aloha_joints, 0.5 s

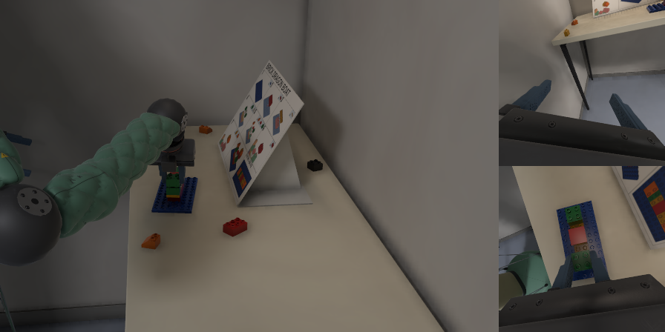R joints 24 54 -46 120 -119 66 -15, 618 -216 852, 20 42 -88, 90 -43 0, 31. L joints -54 0 0 132 1 -10 151, 327 241 771, 93 0 -37, -17 -88 -44, 110. Torso joints 784. Base. Camera 189 -1499 1471, 41 82 -40, 90 -43 3
[-0.949, 0.001, 0.001, 2.309, 0.016, -0.167, 2.642, 1.00, 0.421, 0.948, -0.806, 2.091, -2.076, 1.146, -0.270, 0.28, 0.784, 0.000, 0.000, 0.000]

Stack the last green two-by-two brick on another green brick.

[-0.947, 0.000, 0.001, 2.310, 0.015, -0.171, 2.641, 1.00, 0.413, 0.944, -0.811, 2.074, -2.081, 1.132, -0.282, 0.00, 0.784, 0.000, 0.000, 0.000]
